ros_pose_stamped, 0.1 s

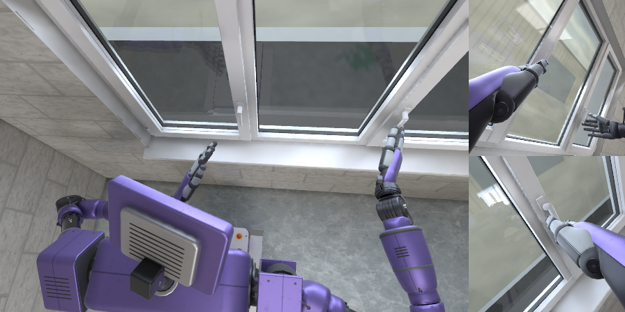R 651 -704 1100, 70 55 -46, 61 -79 -2, 53, tips 97 182 130, 39 256 163, 10 266 181, -31 254 170, -70 215 149. L 429 -94 1083, 11 -99 -10, -84 -4 -54, 52, tips 97 -182 131, 47 -251 170, 8 -268 178, -31 -254 171, -68 -211 154. Camera 106 -300 2361, 34 12 -93, 9 -99 -9
right_pose: {position: {x: 0.6515, y: -0.7041, z: 1.1000}, orientation: {x: -0.809, y: -0.270, z: -0.490, w: 0.177}}
right_gripper: {position: 0.0531}
right_thumb: {thumb_x: 0.0971, thumb_y: 0.1816, thumb_z: 0.1303}
right_index: {index_x: 0.0388, index_y: 0.2558, index_z: 0.1635}
right_middle: {middle_x: 0.0104, middle_y: 0.2661, middle_z: 0.1809}
right_ring: {ring_x: -0.0311, ring_y: 0.2538, ring_z: 0.1703}
right_little: {little_x: -0.0702, little_y: 0.2153, little_z: 0.1487}
left_pose: {position: {x: 0.4291, y: -0.0941, z: 1.0831}, orientation: {x: 0.392, y: -0.632, z: 0.605, w: 0.286}}
left_gripper: {position: 0.0520}
left_thumb: {thumb_x: 0.0973, thumb_y: -0.1816, thumb_z: 0.1305}
left_index: {index_x: 0.0467, index_y: -0.2513, index_z: 0.1696}
left_middle: {middle_x: 0.0076, middle_y: -0.2682, middle_z: 0.1784}
left_ring: {ring_x: -0.0308, ring_y: -0.2537, ring_z: 0.1707}
left_little: {little_x: -0.0685, little_y: -0.2110, little_z: 0.1545}

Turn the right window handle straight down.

right_pose: {position: {x: 0.6529, y: -0.6726, z: 1.1054}, orientation: {x: -0.796, y: -0.317, z: -0.478, w: 0.194}}
right_gripper: {position: 0.0401}
right_thumb: {thumb_x: 0.0968, thumb_y: 0.1817, thumb_z: 0.1303}
right_index: {index_x: 0.0508, index_y: 0.2268, index_z: 0.1925}
right_middle: {middle_x: 0.0076, middle_y: 0.2686, middle_z: 0.1780}
right_ring: {ring_x: -0.0313, ring_y: 0.2535, ring_z: 0.1708}
left_pose: {position: {x: 0.4290, y: -0.0914, z: 1.0832}, orientation: {x: 0.392, y: -0.631, z: 0.606, w: 0.286}}
left_gripper: {position: 0.0519}
left_thumb: {thumb_x: 0.0974, thumb_y: -0.1821, thumb_z: 0.1308}
left_little: {little_x: -0.0694, little_y: -0.2150, little_z: 0.1487}
